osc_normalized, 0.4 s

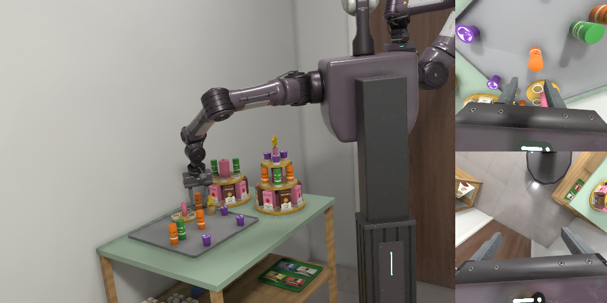R 374 -237 522, 0 0 -100, 0 100 0, 110. L 234 620 120, 20 4 -98, -22 98 0, 48. Base. Camera -1534 467 730, 97 1 -23, -1 -99 -10

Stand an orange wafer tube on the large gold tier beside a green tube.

[0.003, -0.001, -0.001, 0.000, 0.000, 0.000, -1.00, -0.093, 0.018, -0.033, 0.000, 0.000, 0.000, 0.13, 0.000, 0.000, 0.000]
